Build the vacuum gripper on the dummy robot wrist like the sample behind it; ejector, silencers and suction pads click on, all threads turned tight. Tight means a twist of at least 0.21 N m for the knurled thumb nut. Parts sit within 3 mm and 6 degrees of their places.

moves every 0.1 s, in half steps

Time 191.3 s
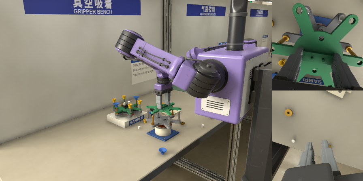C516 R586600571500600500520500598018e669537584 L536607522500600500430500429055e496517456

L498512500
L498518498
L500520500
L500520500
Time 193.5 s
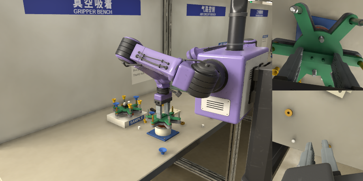C516 R586600571500600500520500598018e669537584 L535620522500600500430500429057e496524461

hold
hold
R509500508500502500500 L500488498
R526500522500504500500 L500464498
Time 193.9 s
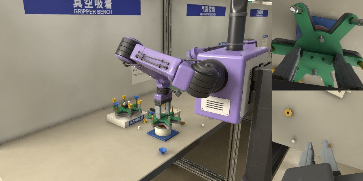C516 R586600571500600500521500598018e669537583 L535620522500600500430500429065e496524461

R551500539500510500500 L511440508e507472493
R578500557500514500500 L532420525500502500500e519464506
R600500568502516500500 L557426549e535470536
R616500571502518500500 L584450570500504500500e555482569
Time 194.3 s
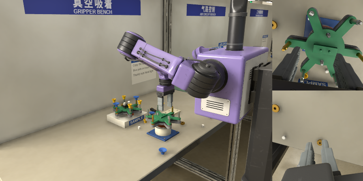C516 R596600579499600500526501596018e680547577 L539610525500600500429500429065e498519461

R625502567500520498500 L601476586500506500477e571500592
R630502562500520498500e576588397 L612496592500506500500e581514601
R633502560500520498500e564572399 L612512592500508500500e587528602
R632500564500520498500e550556406 L606530589e589542594
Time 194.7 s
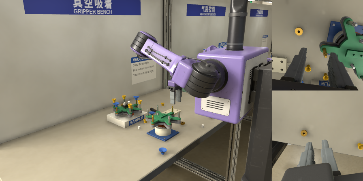C516 R618600590499600500538501593018e694563562 L557608541500600499427499432042e510520476

R629500566500522498500e537544420 L591560574500506498500e579558582
R629500569501522496500e526534432 L564594554502506498500e562572564
R626500571501522496500e520528445 L536622532502508498500e541580547
R626500573500520498500 L515636515e526584534
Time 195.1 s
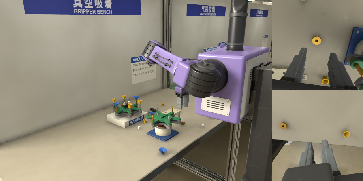C516 R636600600499600500547501588018e699570550 L567619549500600499425499434042e521530488

R624498571500520498500 L503628505502506500500e519578524
R621500568500520498500e511500476 L500606500502506500500e513566515
R610500561502518498500e509492486 L498574498e508546510
R590500551502514498500e506492493 L498542500
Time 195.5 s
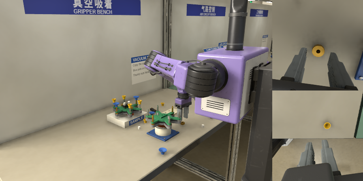C516 R657600612499600499557501582018e700571545 L568638550500600500423500436042e524541491

R562498535502510498500e503496496
R535498519 L498506500
hold
hold
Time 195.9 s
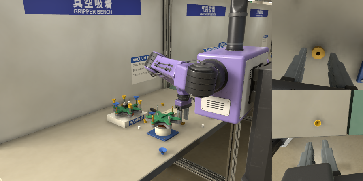C516 R663600615500600500560500580018e701571545 L568639550500600500423500437042e524543492

R500498500
hold
L500502500
L498510500e496516499
L498522500e496526499
L498526500e495534497
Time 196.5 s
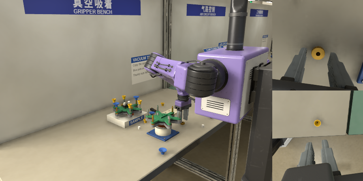C516 R663600615500600500560500580018e701571545 L568641550500600500423500437042e524544491

L498524500e495530497
hold
hold
hold
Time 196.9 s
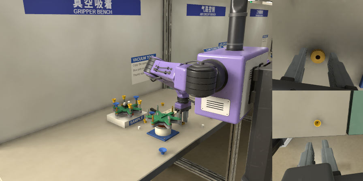C516 R663600615500600500560500580018e701571545 L567644550500600500423500437042e523548491

L500500498500500500460
L500500498500500500460
L500500500500500500473
hold
hold
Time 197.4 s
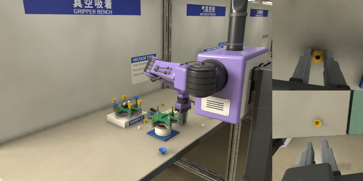C516 R663600615500600500560500580018e701571545 L567644550500600500423500437027e523548491

hold
L500476498
L498448498500498500500
L492414490500488500500e477438485
L486392481500478500500e470422477
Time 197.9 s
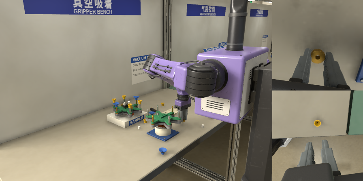C516 R663600615500600500560500580018e701571545 L567639550500600500423500436027e522543490

L478380469500464500500e462410466
L473374462498456500500e460402455
L468374457498450500500e465400450
L465378454498448500500e469400443
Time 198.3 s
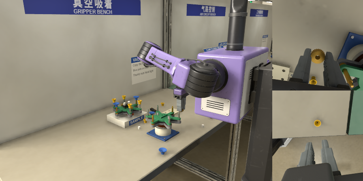C516 R663600615500600500560500580018e701571545 L564621545500600501436500423027e516529484

L457394442498448500500e467406434
L447418430498448500500e461416422
L436452413498446500500e454434415
L426486401498446500500e449450410
